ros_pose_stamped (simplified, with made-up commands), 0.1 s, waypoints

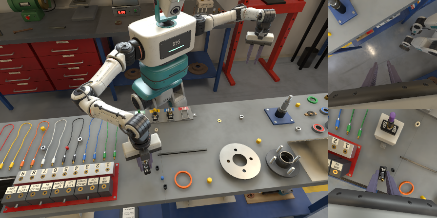R 488 -442 68, 1 -1 -100, 30 95 -1, 25. L 360 400 142, 0 0 -100, -79 -61 0, 34. Base. Camera 839 -594 797, -55 40 -73, 61 79 -3
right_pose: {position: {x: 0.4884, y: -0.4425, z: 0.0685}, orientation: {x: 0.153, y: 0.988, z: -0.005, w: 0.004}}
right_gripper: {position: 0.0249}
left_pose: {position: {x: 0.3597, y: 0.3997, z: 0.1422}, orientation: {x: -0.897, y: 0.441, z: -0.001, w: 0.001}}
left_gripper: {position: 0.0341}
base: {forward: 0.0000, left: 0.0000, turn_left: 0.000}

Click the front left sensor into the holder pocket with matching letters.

right_pose: {position: {x: 0.4508, y: -0.3539, z: 0.0728}, orientation: {x: 0.184, y: 0.983, z: 0.000, w: 0.002}}
right_gripper: {position: 0.0004}
left_pose: {position: {x: 0.3596, y: 0.3998, z: 0.1418}, orientation: {x: -0.897, y: 0.441, z: -0.001, w: 0.001}}
left_gripper: {position: 0.0331}
